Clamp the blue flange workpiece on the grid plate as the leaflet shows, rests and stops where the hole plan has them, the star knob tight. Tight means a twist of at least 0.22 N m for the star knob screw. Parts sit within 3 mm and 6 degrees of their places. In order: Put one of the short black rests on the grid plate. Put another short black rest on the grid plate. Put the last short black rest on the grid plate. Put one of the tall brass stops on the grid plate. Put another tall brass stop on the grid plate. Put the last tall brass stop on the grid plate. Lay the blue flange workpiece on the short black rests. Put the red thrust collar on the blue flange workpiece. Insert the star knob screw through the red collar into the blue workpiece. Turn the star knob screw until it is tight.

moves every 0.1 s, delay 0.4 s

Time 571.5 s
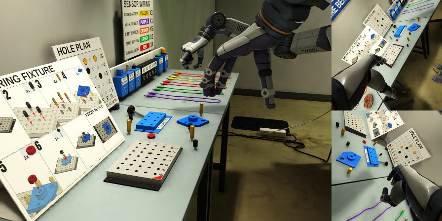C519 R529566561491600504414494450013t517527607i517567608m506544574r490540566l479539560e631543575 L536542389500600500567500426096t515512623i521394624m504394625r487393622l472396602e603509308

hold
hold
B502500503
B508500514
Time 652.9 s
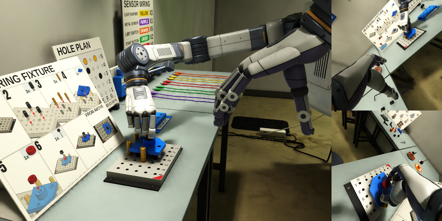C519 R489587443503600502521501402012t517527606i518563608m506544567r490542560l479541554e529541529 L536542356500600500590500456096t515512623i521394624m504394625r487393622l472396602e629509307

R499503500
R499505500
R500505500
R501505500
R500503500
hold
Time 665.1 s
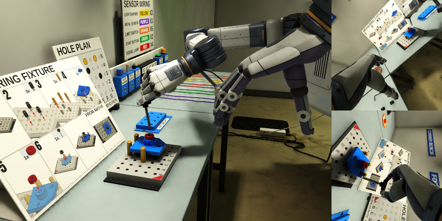C519 R488564454436560547440499420017t515524624i515568625m507545562r490543556l478541551e531533537 L536542356500600500590500456096t515512623i521394624m504394625r487393622l472396602e629509307

R500504500501500500500
hold
hold
hold
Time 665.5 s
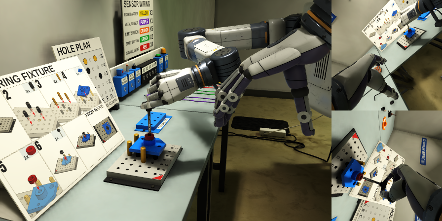C519 R491563443429547553440499420017t515524624i515568625m507545562r490543556l478541551e525533519 L536542356500600500590500456096t515512623i521394624m504394625r487393622l472396602e629509307

hold
hold
R500500501500499501500
R500501501500499502500
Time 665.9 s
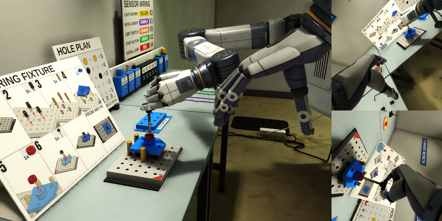C519 R490564443429547553440500420017t515524624i515568625m507545562r490543556l478541551e525534518 L536542356500600500590500456096t515512623i521394624m504394625r487393622l472396602e629509307

hold
R500502500
R500503500
R500504500
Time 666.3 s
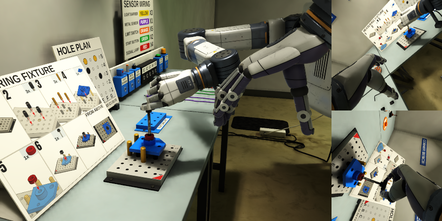C519 R490564443429546553440499420017t515524624i515568625m507545562r490543556l478541551e525534518 L536542356500600500590500456096t515512623i521394624m504394625r487393622l472396602e629509307

R500505500
R501506500
R501510500
R501514500
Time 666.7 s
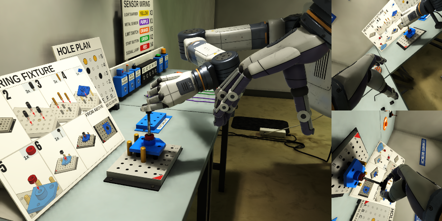C519 R490565443428546552440499420017t515524624i515568625m507545562r490543556l478541551e525534518 L536542356500600500590500456096t515512623i521394624m504394625r487393622l472396602e629509307

R500518500
R500519500
R500518500
R500515500e501504499
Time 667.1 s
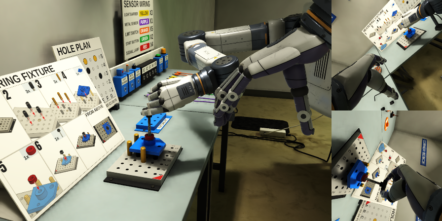C519 R491568443428546552440499420017t515524624i515568625m507545562r490543556l478541551e526536518 L536542356500600500590500456096t515512623i521394624m504394625r487393622l472396602e629509307

R500511500
R500509500
R500507500
R500504500
